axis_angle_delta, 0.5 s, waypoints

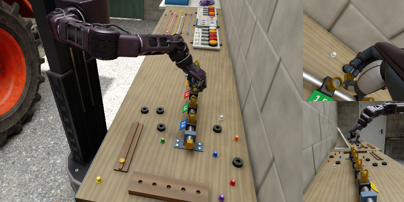R 579 -17 995, 0 0 -100, 98 19 0, 12, tips 13 27 104, 20 51 105, 5 51 105, -8 35 50, -18 34 45. Base. Camera 784 -764 1495, -38 71 -60, 88 48 0

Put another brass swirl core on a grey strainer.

position: -0.1 0.0 -3.4; rotation: 0.14 0.43 -0.89 0.2; gripper: 0.0; thumb: 0.0 0.7 -0.2; index: 0.0 -0.2 -0.1; middle: 0.0 -0.2 -0.1; ring: 0.0 0.0 0.0; little: 0.0 0.0 0.1
